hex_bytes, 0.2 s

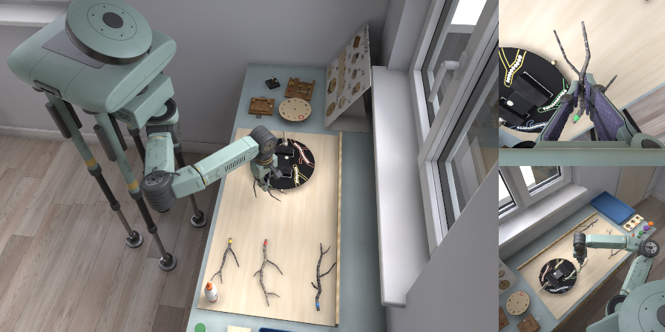R -4 1240 875, 0 100 -1, -77 -1 -64, 8. Base. Camera 1338, -4 79 61, 100 5 0

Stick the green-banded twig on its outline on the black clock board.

6FF72A8078167FEB58FFF800800800
